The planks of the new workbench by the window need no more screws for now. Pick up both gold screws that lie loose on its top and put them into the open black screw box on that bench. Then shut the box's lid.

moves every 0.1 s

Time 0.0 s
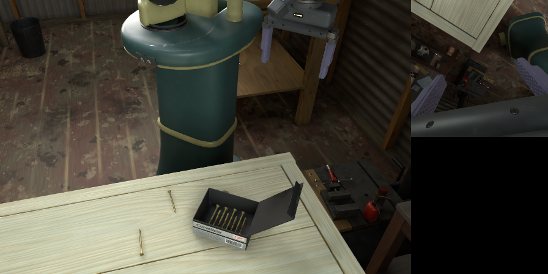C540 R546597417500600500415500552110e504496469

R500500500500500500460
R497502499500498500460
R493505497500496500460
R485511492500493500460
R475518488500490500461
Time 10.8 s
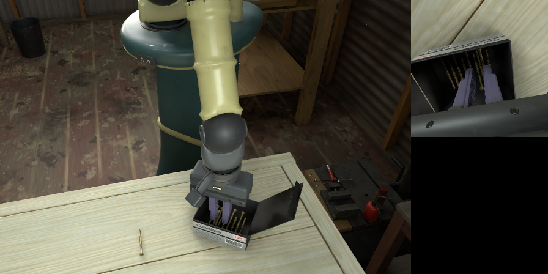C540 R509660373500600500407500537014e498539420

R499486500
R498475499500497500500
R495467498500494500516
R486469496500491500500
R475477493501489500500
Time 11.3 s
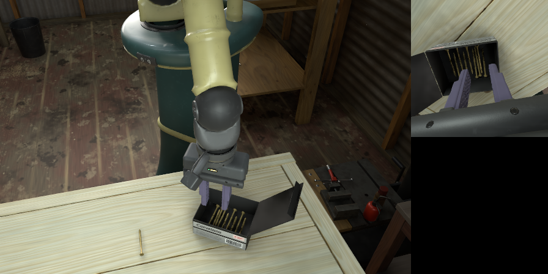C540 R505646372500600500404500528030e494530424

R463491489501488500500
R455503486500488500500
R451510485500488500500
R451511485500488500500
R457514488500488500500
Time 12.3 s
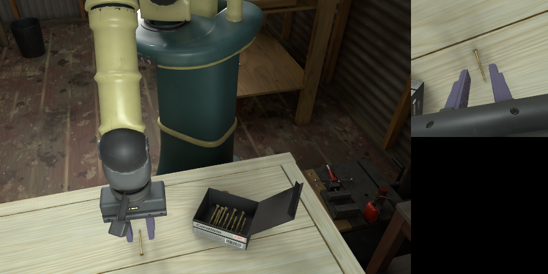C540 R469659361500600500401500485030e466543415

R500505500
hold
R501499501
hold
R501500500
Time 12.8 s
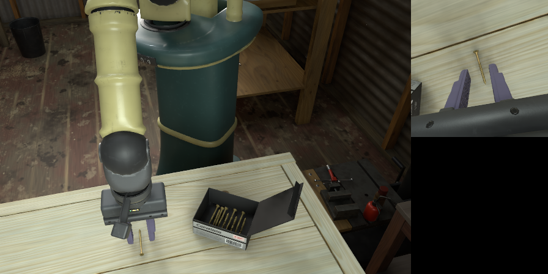C540 R469659361500600500401500484030e466544415

R499503500500499500500
R498506501500498500500
R498507501
R499506500499499500500
R499503500
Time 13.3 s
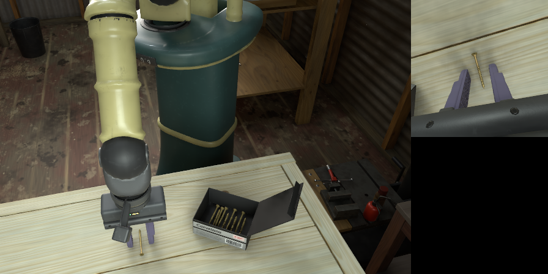C540 R469662361500600500402500481030e466546414

hold
hold
R500501500501500500470
hold
hold
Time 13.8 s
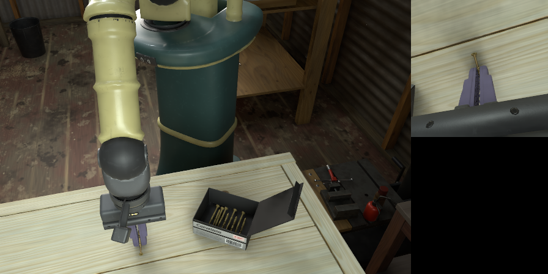C540 R468662361500600500402500481004e465546414

hold
hold
hold
R501494500500502500500
R502485501500505500500
R507472502500508500500
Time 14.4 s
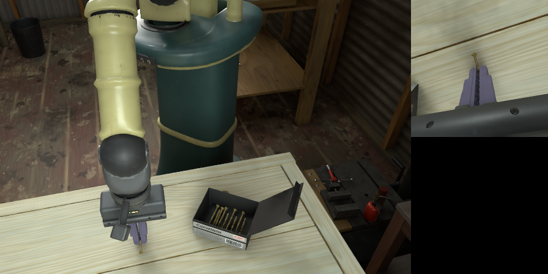C540 R469660361500600500401500485003e466544415

R515465504500511500500
R529468507500513500500
R543477510500513500500
R552487512500513500500
R554494512500513500500
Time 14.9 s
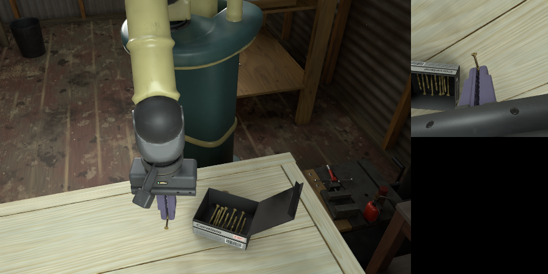C540 R486646365500600500400500507003e479532421

R553497512501513500500
R550498512501513500500
R542500510500513500500
R532503508500512500500
R520505505500510500500
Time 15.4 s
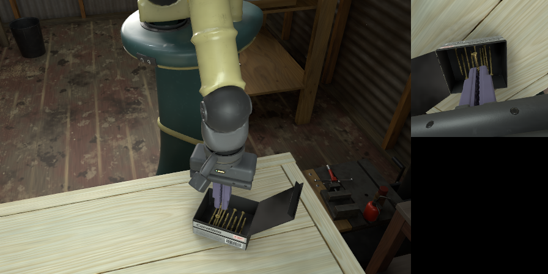C540 R510646371500600500405500531003e497531424

R511506503500507500500
hold
R501501500
hold
hold
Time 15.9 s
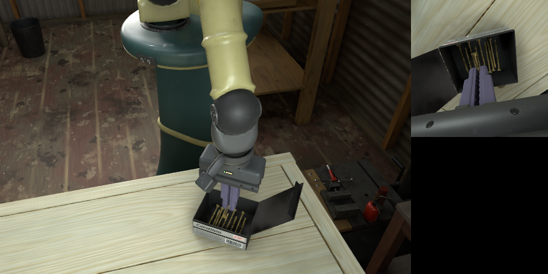C540 R513648371500600500407500537003e500533424

R500504500
R500509500
R500516500
R499521500
R499521500
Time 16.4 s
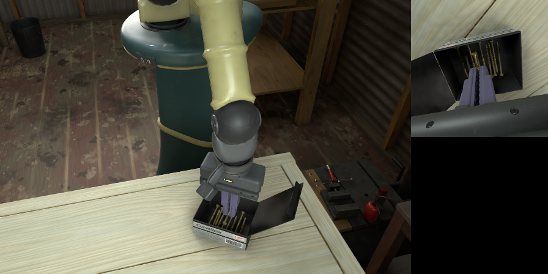C540 R513654371500600500407500537003e500537422

R499517500
R500511500
R500507500
hold
hold
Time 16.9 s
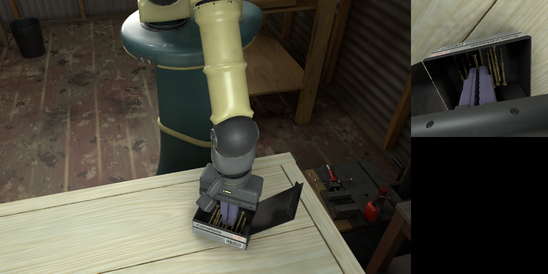C540 R513660371500600500407500537003e501541420

hold
hold
R500500501500501500511
hold
R501499501
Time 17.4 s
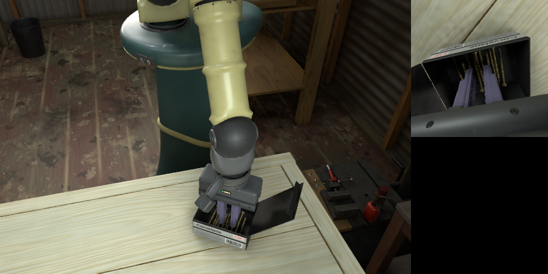C540 R513660371500600500407500538014e501541420

hold
hold
R498501498
R498500498
hold
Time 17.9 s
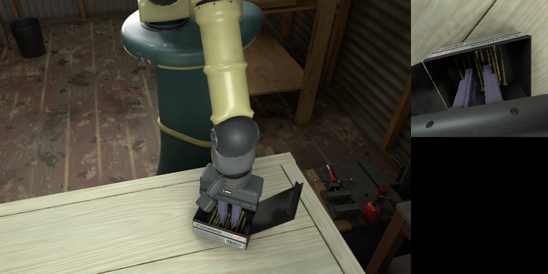C540 R513660371500600500407500538014e501541420

hold
R500500501
hold
R501496501
R501489501
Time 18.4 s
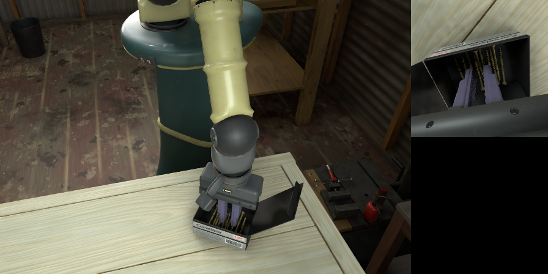C540 R513658371500600500407500538014e501540420

R502478500
R503465499
R507454497500499500540
R513449496500499500540
R519448493500500500540
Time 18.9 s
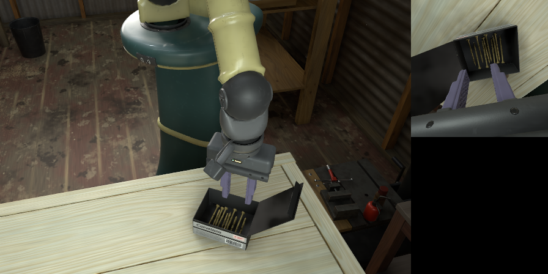C540 R518637370500600500407500537046e501529426

R523450491500500500540
R527459489500500500522
R533473488
R532493487
R526513489
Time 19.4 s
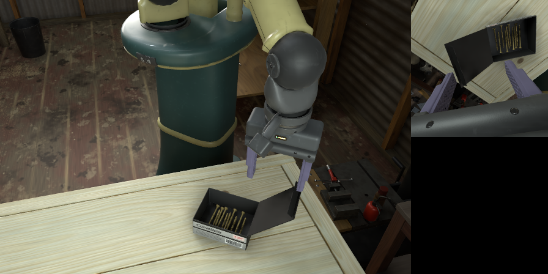C540 R533623363500600500407500537077e507528429

R516526494
R507530498
R502526500
R500518500
R500509501
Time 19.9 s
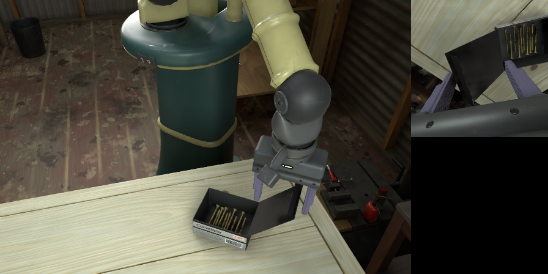C540 R536636362500600500407500537077e510537425

R500503501
hold
hold
hold
R496498502
R491495504
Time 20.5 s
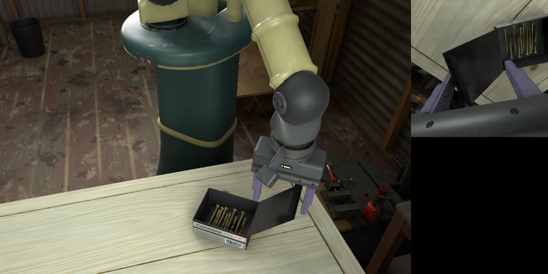C540 R535636363500600500407500537077e510537425

R483491506
R476488509
R469486512
R465487514
R462492515
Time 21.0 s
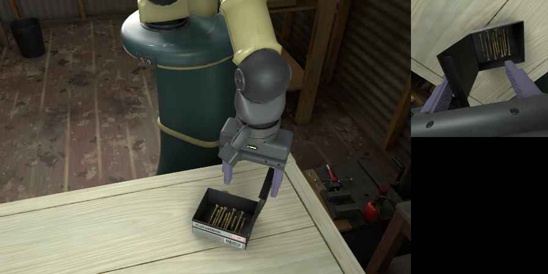C540 R520629368500600500407500537077e502526429

R461499516
R462508515
R465515514
R469523512
R473528511
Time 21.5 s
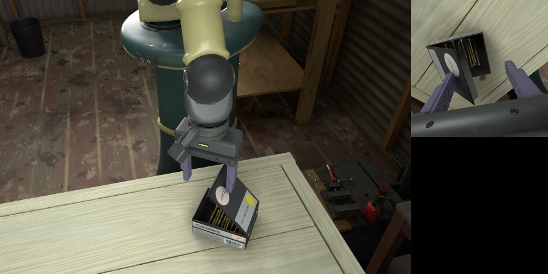C540 R501637376500600500407500537077e492521430

R480531508
R488529505
R494523503
R497515502
R499509501
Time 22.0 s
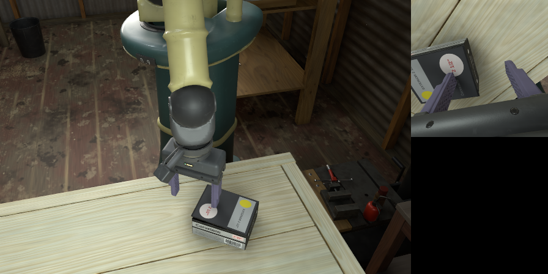C540 R496650378500600500407500537077e489528424

R501504502
R501502501
R499502499
R498502498
R498502499
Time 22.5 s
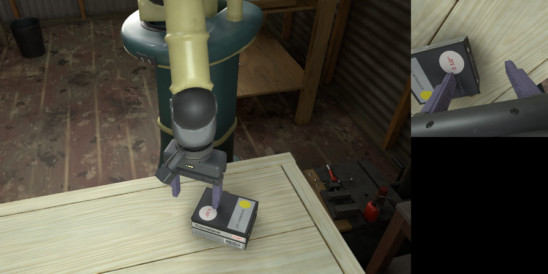C540 R496650378500600500407500537077e490529424

hold
hold
R499497500
R500490501500501501533
R501477501
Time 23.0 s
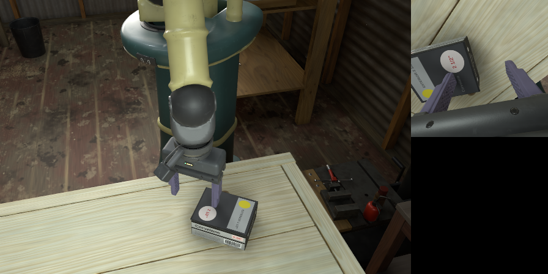C540 R496648378500600500407500538088e489527425

R501466501500500500500
R500461500
R500461500
R500466500
R500474500
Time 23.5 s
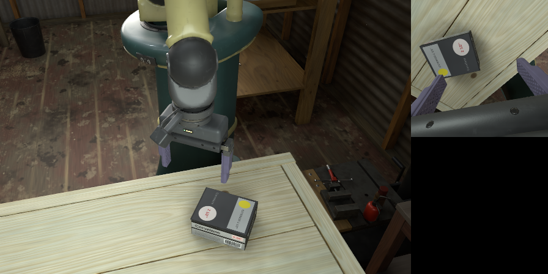C540 R496629378500600500407500538110e488516433

R500483500
R500489500
R500495500
hold
hold
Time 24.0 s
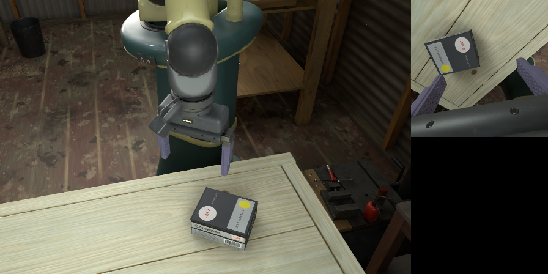C540 R496625378500600500407500538110e488514436

hold
hold
hold
hold
hold
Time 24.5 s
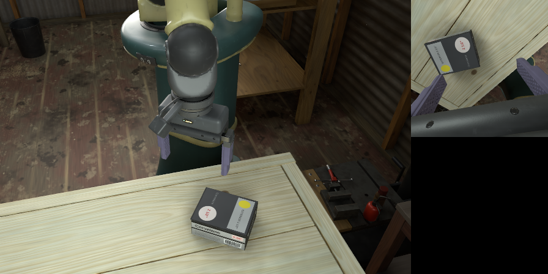C540 R496625378500600500407500538110e488514436

hold
hold
hold
hold
hold
hold
hold
hold
hold
hold
hold
hold
R500500500
R501500500
hold
hold
hold
hold
hold
R499499500
hold
hold
hold
hold
hold
hold
hold
hold
hold
hold
hold
hold
hold
hold
hold
R498500499
hold
hold
hold
hold
hold
hold
hold
hold
hold
hold
hold
hold
hold
hold
hold
hold
hold
hold
hold
hold
hold
hold
hold
R502500501
hold
hold
hold
hold
hold
hold
hold
hold
hold
hold
hold
hold
hold
hold
hold
hold
hold
hold
hold
hold
hold
hold
hold
hold
hold
hold
R500499501
hold
R499500500
R498500499
hold
hold
hold
hold
hold
hold
hold
hold
hold
hold
R501500501
hold
hold
hold
hold
hold
hold
hold
hold
hold
hold
hold
hold
hold
hold
hold
hold
hold
R501499501
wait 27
R500499501
hold
R499500500
R498500499
done
